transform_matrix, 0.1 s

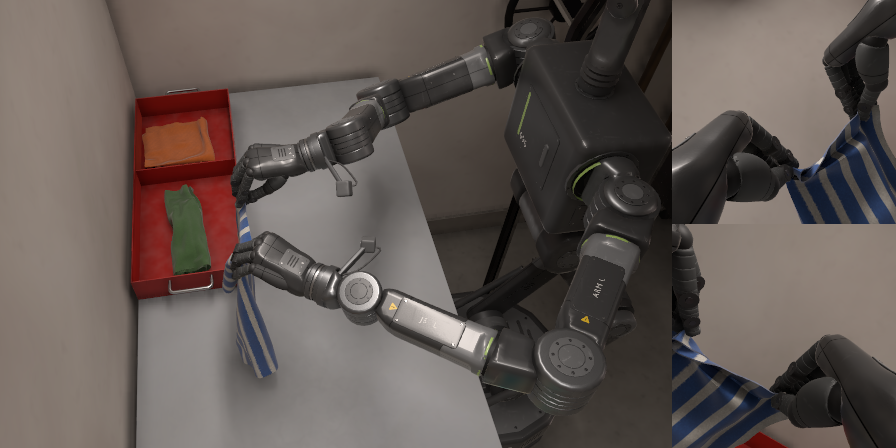R 637 57 346, 58 3 -81, 81 4 59, 0, tips 15 44 124, 22 52 126, 4 47 125, -13 47 122, -28 49 110. L 639 187 347, 64 -43 -64, -53 36 -77, 0, tips 15 -50 122, 23 -56 127, 2 -51 127, -13 -47 121, -28 -49 109. Base. Camera 585 825 1234, -9 -61 -79, -99 15 0
right matrix: -0.049 0.810 0.585 0.637 0.999 0.039 0.031 0.057 0.002 0.586 -0.811 0.346; gripper: 0.000; thumb: 0.015 0.044 0.124; index: 0.022 0.052 0.126; middle: 0.004 0.047 0.125; ring: -0.013 0.047 0.122; little: -0.028 0.049 0.110
left matrix: -0.558 -0.532 0.637 0.639 -0.830 0.358 -0.427 0.187 -0.001 -0.767 -0.641 0.347; gripper: 0.000; thumb: 0.015 -0.050 0.122; index: 0.023 -0.056 0.127; middle: 0.002 -0.051 0.127; ring: -0.013 -0.047 0.121; little: -0.028 -0.049 0.109
base: 0.000 0.000 0.000

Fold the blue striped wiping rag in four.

right matrix: -0.049 0.809 0.586 0.637 0.999 0.039 0.030 0.056 0.001 0.586 -0.810 0.346; thumb: 0.021 0.083 0.099; index: 0.018 0.027 0.114; middle: 0.006 0.035 0.119; little: -0.028 0.049 0.109
left matrix: -0.557 -0.532 0.638 0.639 -0.831 0.358 -0.427 0.187 -0.001 -0.767 -0.641 0.347; thumb: 0.021 -0.083 0.100; index: 0.018 -0.026 0.113; middle: 0.005 -0.038 0.118
